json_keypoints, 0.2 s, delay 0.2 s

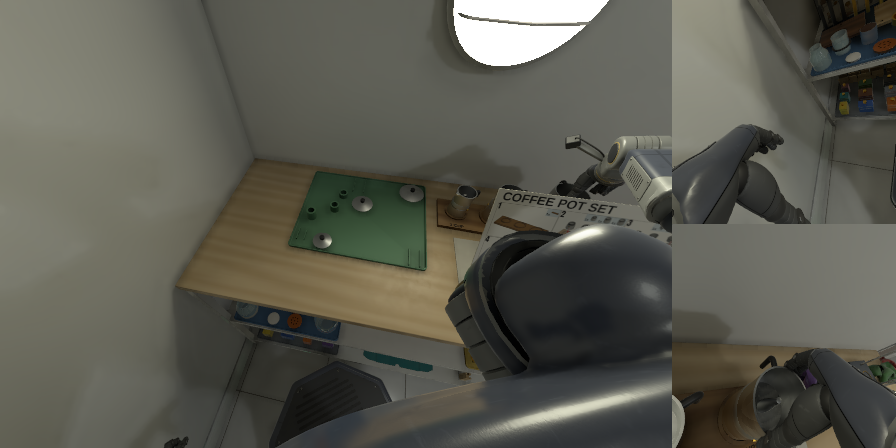R 257 -841 954, 0 0 -100, 25 -97 0, 80, tips 16 -6 125, 24 89 126, 6 89 127, -10 43 56, -22 42 51. L 140 362 602, 0 0 -100, -100 -10 0, 96, tips 15 12 123, 21 -106 124, 4 -106 125, -13 -107 122, -28 -104 102. Base. Camera 98 -33 1455, 55 -25 -80, -41 -91 0
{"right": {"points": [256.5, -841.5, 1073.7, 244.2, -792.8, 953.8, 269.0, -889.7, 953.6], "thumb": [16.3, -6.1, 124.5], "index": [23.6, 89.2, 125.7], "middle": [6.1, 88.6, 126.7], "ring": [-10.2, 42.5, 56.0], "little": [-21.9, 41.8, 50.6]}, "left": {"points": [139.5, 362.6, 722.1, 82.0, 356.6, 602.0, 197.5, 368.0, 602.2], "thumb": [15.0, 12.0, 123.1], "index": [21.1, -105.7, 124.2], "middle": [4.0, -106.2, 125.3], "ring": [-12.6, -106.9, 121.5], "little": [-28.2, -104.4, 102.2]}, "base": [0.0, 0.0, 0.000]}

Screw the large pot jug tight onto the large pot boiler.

{"right": {"points": [257.6, -841.5, 1074.2, 229.3, -809.5, 954.3, 285.3, -873.2, 954.0], "thumb": [17.3, 35.9, 125.6], "index": [21.2, 61.3, 122.7], "middle": [6.3, 64.8, 122.3], "ring": [-10.4, 42.8, 55.9], "little": [-21.4, 41.8, 50.5]}, "left": {"points": [139.6, 362.9, 721.6, 82.1, 356.8, 601.5, 197.6, 368.2, 601.8]}}
